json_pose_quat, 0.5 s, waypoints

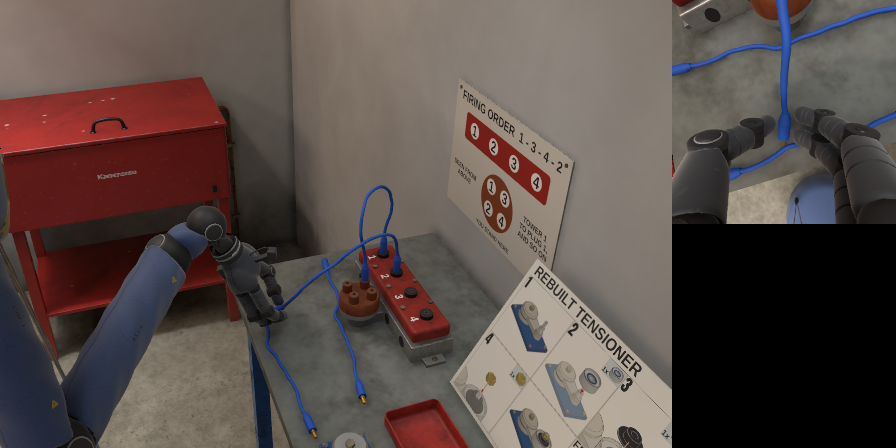R 623 -125 901, 48 -5 -88, -46 -86 -21, 21, tips 0 -22 177, 15 21 178, -15 22 178. Base. Camera 231 -1244 1865, 36 76 -54, 90 -43 1
{"arm": {"position": [0.623, -0.125, 0.901], "rotation": [0.042, -0.934, 0.259, -0.244], "gripper": 0.021, "thumb": [0.000, -0.022, 0.177], "index": [0.015, 0.021, 0.178], "middle": [-0.015, 0.022, 0.178]}, "base": [0.000, 0.000, 0.000]}

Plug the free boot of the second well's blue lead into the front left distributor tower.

{"arm": {"position": [0.624, -0.126, 0.901], "rotation": [0.041, -0.933, 0.260, -0.246], "gripper": 0.000, "thumb": [0.000, -0.016, 0.176], "index": [0.015, 0.016, 0.177], "middle": [-0.015, 0.014, 0.178]}}
